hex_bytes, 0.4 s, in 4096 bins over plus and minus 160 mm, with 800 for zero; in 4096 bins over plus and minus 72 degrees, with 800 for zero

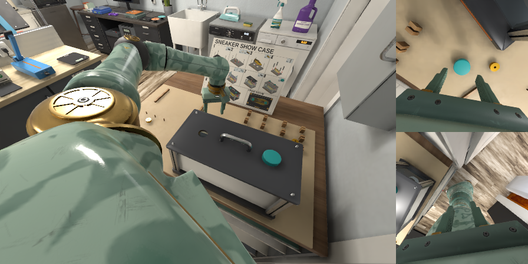R 243 225 -66, 0 100 -1, 39 0 -92, 38. L 74 478 534, 0 100 1, -99 0 -11, 66. Base. Head 57 49. Camera 1412, 0 76 65, 100 0 0

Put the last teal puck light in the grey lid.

800800800800800800A7E8307EC95680080080065F800800800800800
